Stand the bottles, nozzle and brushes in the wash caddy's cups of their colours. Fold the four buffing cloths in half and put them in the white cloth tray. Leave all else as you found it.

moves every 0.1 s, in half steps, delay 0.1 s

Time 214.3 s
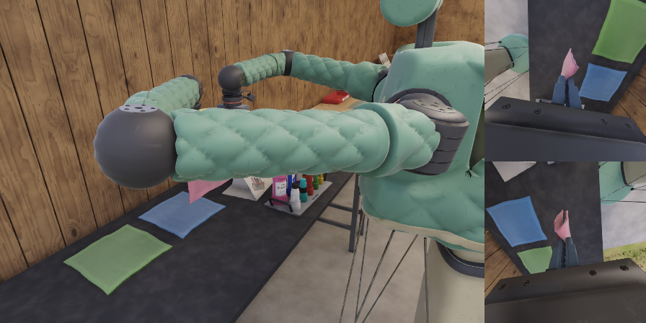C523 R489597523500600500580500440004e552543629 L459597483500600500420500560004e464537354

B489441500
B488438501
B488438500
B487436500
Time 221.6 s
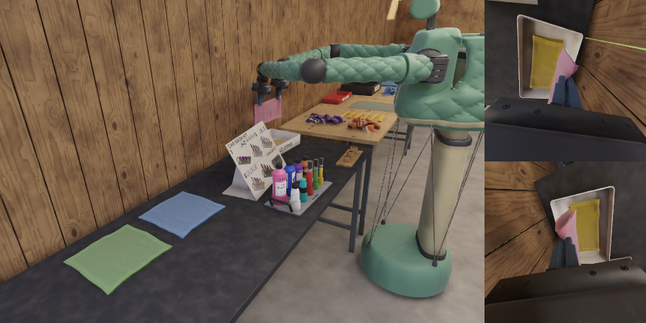C523 R550619779484598514576521438004e663553843 L519619740484598514424479562004e579552616

R471576521503502505500e476544477 L467576523e499556555
R473576517e472552475 L471578521503502505500e500562559
R476582515502502503500e474556474 L474580519e504562554
R479580516 L479580516e505560553
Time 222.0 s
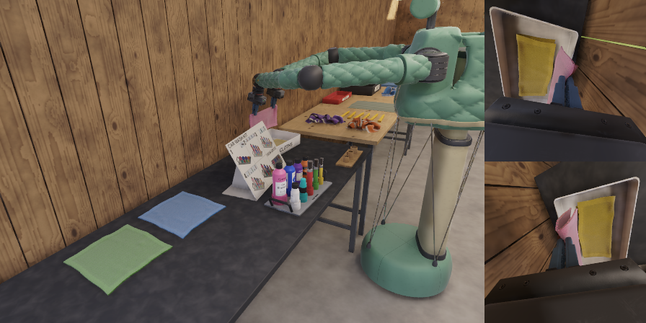C523 R544635783482597515574524437004e661560841 L511635745482597515426476562004e579561624

R484570512 L484572512e508556550
R489560509 L489560509e507552548
R493542504 L493540504e507540538
R497530502 L497528502501500502500e507534533
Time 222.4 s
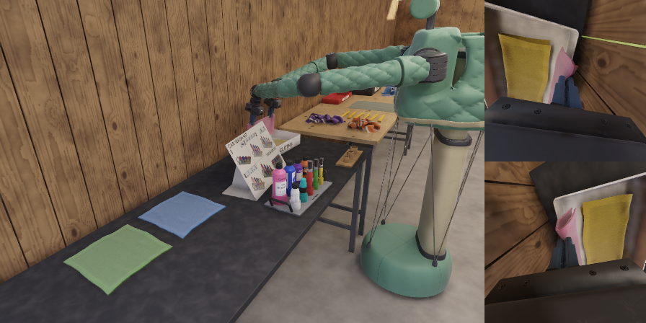C523 R540651787481597516574525437004e659568839 L507651748481597516426475563004e579569630

R498512501 L500514500e505526530
Le504520526
hold
hold
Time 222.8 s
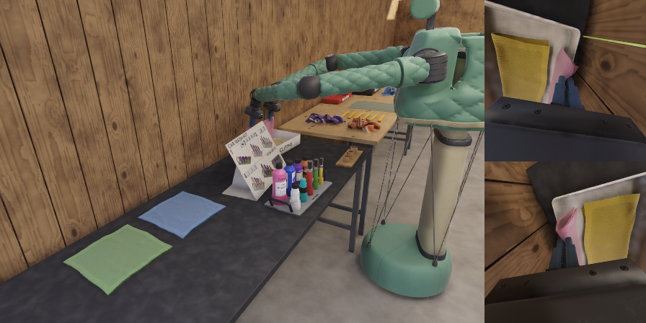C523 R539655787481597516574525437004e658570838 L507655749481597516426475562004e579572631

L501498497501500502500
R501498497503500501500
L501496497
R501498497
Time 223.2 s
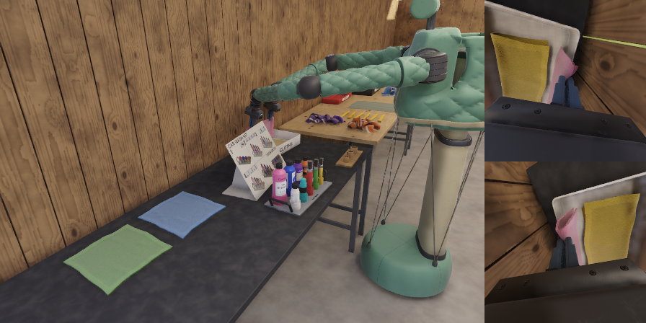C523 R539655787481597516574525438004e658570838 L507656749480597516426474562004e580572631

hold
hold
hold
hold
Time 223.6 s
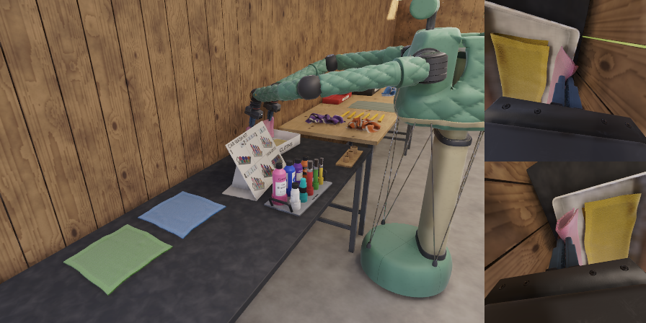C523 R539656787481597517574526438004e658570838 L506655749480597516426474562004e579572631

hold
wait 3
R504502495 L505502497
R507508493 L507508493
R511516488501500502500 L510516489
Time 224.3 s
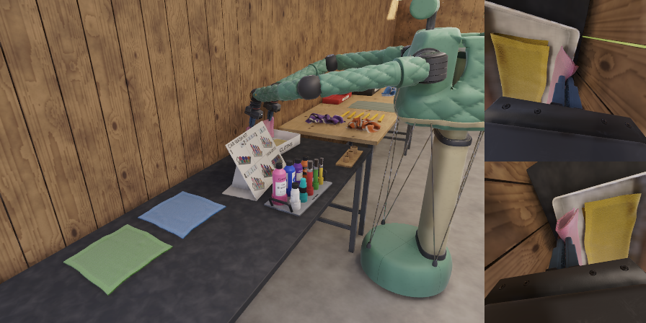C523 R539656787481597517574526438004e658570838 L507656749480597516426474562004e580572631

R513518487 L513520487
R516520485 L518524487
R518518484 L518520484
R522518482 L520518480
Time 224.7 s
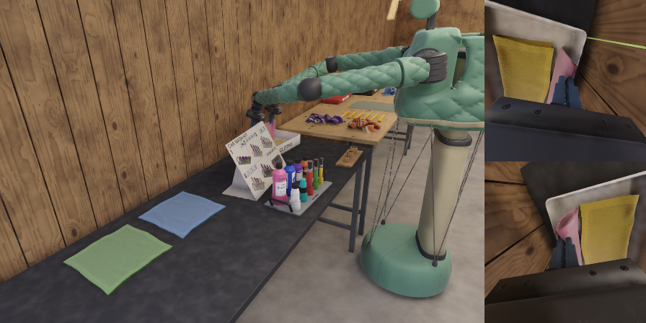C523 R541660785480597517574526438004e658573838 L509660747480597516426474562004e580574629

R522516482 L520516480
R522518482 L522518482
R522518482 L523516483e502516503
R522518482 L522518482e503516501
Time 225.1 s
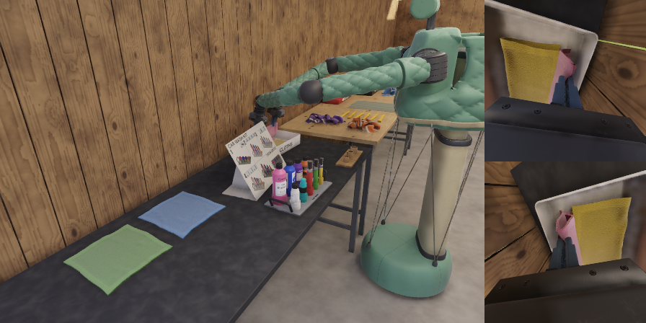C523 R545664781480597517574526438004e659575838 L513665743480597517426474562004e580576624

R520516483 L519516481e503518501
R522518482 L522518482e502522503
R522518482 L522516482
R522518482e493518488 L522518482
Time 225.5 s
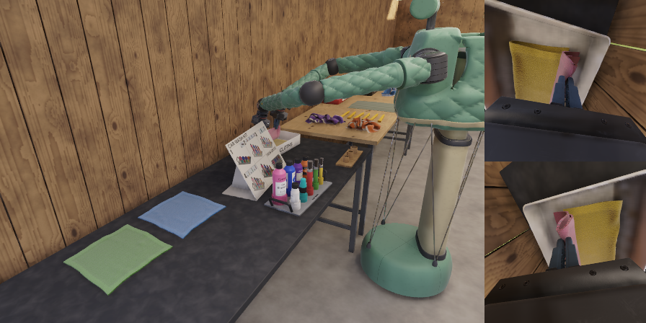C523 R549669778480597517574526438004e660577838 L517669740480597516426474562004e580577620

R520516483e494514490 L519518481
R520518483e493518488 L520518483
R520518483e493520488 L520518483
R520518483e493520488 L523518483
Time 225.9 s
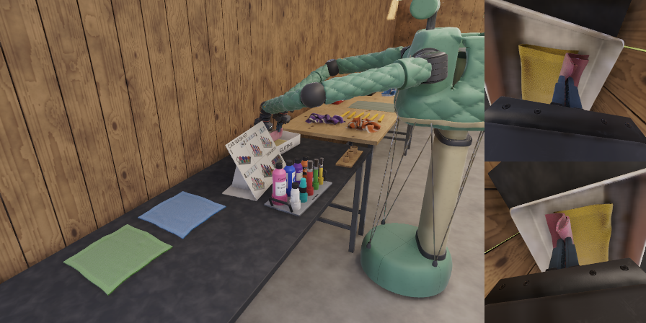C523 R553673775480597517574526438004e660579838 L521673736480597516426474562004e581579617

R520516483e493518488 L523518483
R523518483e493520488 L520518483
R523518483e496520490 L520518483
R521520484e495524489 L520518483
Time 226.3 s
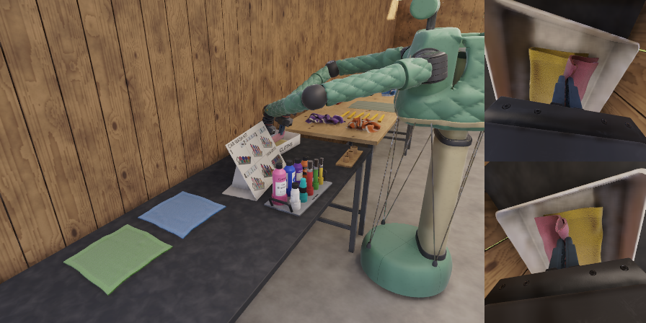C523 R557677771480597517574526438004e661581838 L525678733480597517426474562004e581580613

R518518484e491518486 L520516483
R520520483 L521520484
R520518483 L520520483
R521518484 L520520483
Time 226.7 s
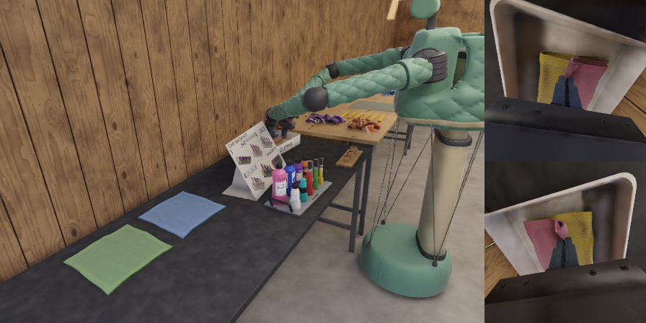C523 R561682768480597517574526438004e661583838 L529682730480597517426474562004e582582610

R519518485 L520518483
R516516488 L518514487
R512510490 L512508490
R508502495 L507502496
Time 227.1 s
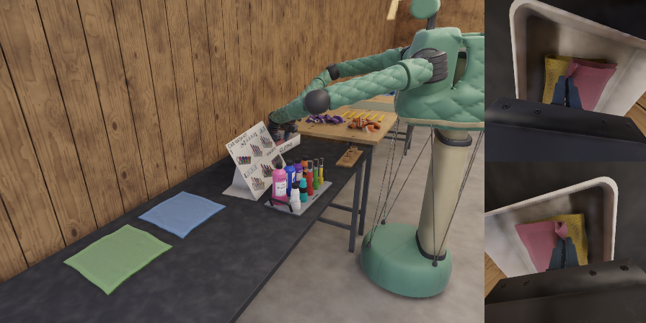C523 R564686765480597517574526438004e661586837 L532686727480597517426474562004e583584607

L503500498
R503498501
hold
hold
hold
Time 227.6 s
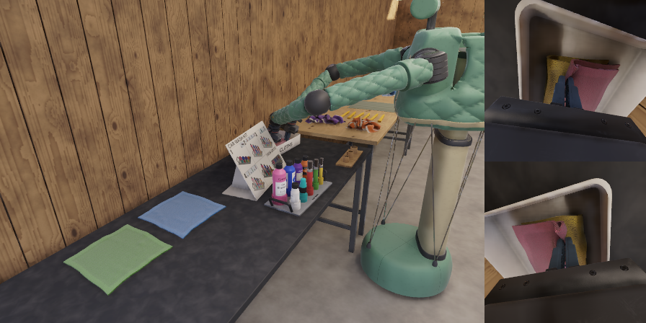C523 R565687764480597517574526438004e661587837 L533687726480597517426474562004e583585606

hold
R501496502
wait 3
R504498500498500501512 L503498501500502500512
hold
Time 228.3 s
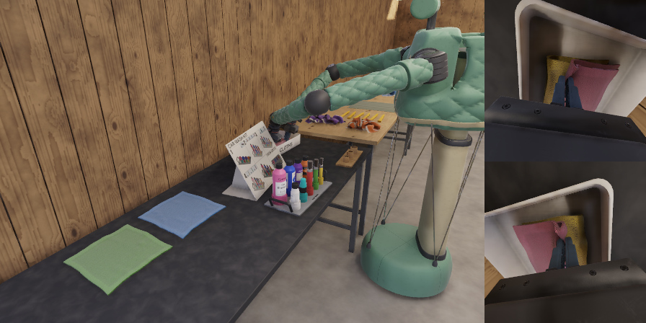C523 R565687765480597517574526438004e661587837 L533687726480597517426474562004e583585606

R504498500500502500500
hold
R504492495 L505492497
R506486494 L507484493
